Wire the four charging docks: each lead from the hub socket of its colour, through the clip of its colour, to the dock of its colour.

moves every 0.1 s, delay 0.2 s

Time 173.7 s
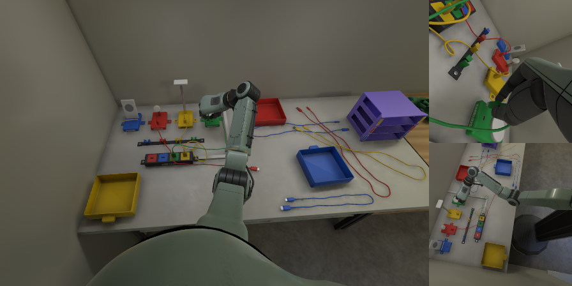C551 R494666420487587548401484503001t518542649i521570651m508554576r486551568e514640315 E483551

R507503499516503504500t502512497
R507503499516504504500t502510498i501490497
R506504499514504504500t502509498i501491497
R505505500511503503500
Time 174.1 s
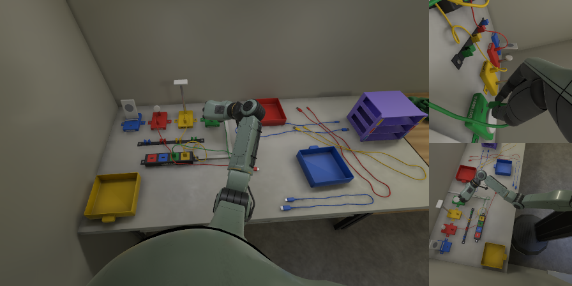C551 R498666421486571569403477504001t518542649i521569651m508554576r486551567e515649304 E483551

R503505500507501502500
R501505500r500500501
R500505500
Rm500499501
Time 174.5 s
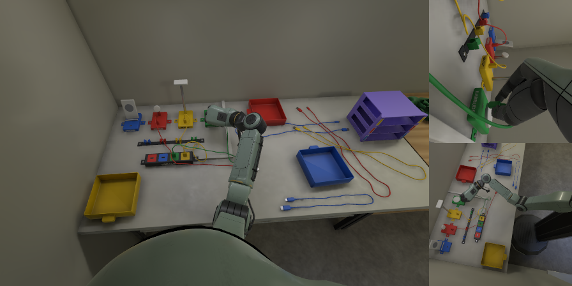C551 R499668421485563576404473503001t518542649i521570651m508554576r486551567e515652299 E483551

hold
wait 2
R500501500
R500502500
hold
